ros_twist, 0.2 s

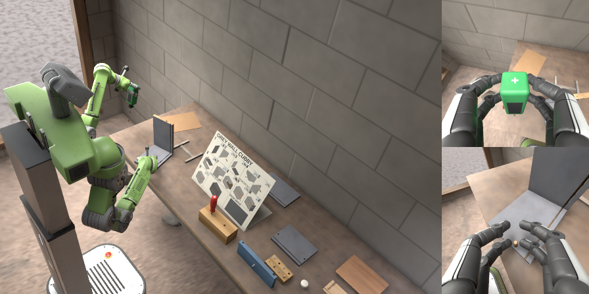R 448 133 852, 39 66 -65, 86 -51 0, 14, tips 19 -15 147, 18 15 147, -18 15 146, -18 -14 147. L 551 401 1114, 70 12 -71, 18 -98 1, 35, tips 19 24 146, 18 -27 145, -18 -26 145, -18 25 146. Base. Camera -325 -1154 2340, 53 52 -67, 75 -66 8

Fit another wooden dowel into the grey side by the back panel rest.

right_twist: {linear: {x: 0.000, y: 0.000, z: 0.000}, angular: {x: 0.00, y: 0.00, z: 0.00}}
right_gripper: {position: 0.017}
right_thumb: {thumb_x: 0.000, thumb_y: 0.000, thumb_z: 0.000}
right_index: {index_x: 0.000, index_y: 0.000, index_z: 0.000}
right_middle: {middle_x: 0.000, middle_y: 0.000, middle_z: 0.000}
right_ring: {ring_x: 0.000, ring_y: 0.000, ring_z: 0.000}
left_twist: {linear: {x: 0.000, y: 0.000, z: 0.000}, angular: {x: 0.00, y: 0.00, z: 0.00}}
left_gripper: {position: 0.020}
left_thumb: {thumb_x: 0.000, thumb_y: 0.000, thumb_z: 0.000}
left_index: {index_x: 0.000, index_y: 0.000, index_z: 0.000}
left_middle: {middle_x: 0.000, middle_y: 0.000, middle_z: 0.000}
left_ring: {ring_x: 0.000, ring_y: 0.000, ring_z: 0.000}
cmd_vel: {linear: {x: 0.000, y: 0.000}, angular: {z: 0.00}}
